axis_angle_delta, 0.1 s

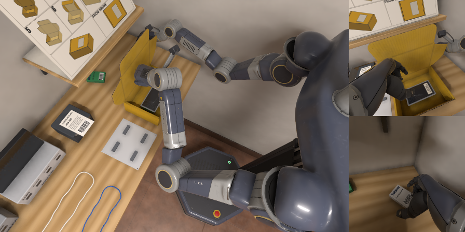R 691 -368 62, 29 41 -87, 76 -65 -6, 52, tips 15 2 125, 15 93 126, 6 44 74, -10 40 66, -21 39 60. L 529 -122 214, -7 -42 -90, -100 8 4, 29, tips 15 -16 125, 15 -77 125, 6 -43 74, -10 -40 66, -21 -39 60. Base. Camera 340 335 889, 6 -44 -90, -93 -35 11

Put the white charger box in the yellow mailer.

right position: 1.6 0.0 -2.0; rotation: -0.19 -0.71 -0.67 3.7; gripper: 5.2; thumb: 0.0 0.0 0.0; index: 0.0 0.0 0.0; middle: 0.0 0.0 -0.1; ring: 0.0 0.0 -0.1; little: 0.0 0.0 0.0
left position: 0.0 0.0 0.0; gripper: 2.9; thumb: 0.0 0.0 0.0; index: 0.0 0.0 -0.1; middle: 0.0 0.0 0.0; ring: 0.0 0.0 0.0; little: 0.1 0.0 0.0
base: 0.0 0.0 0.0
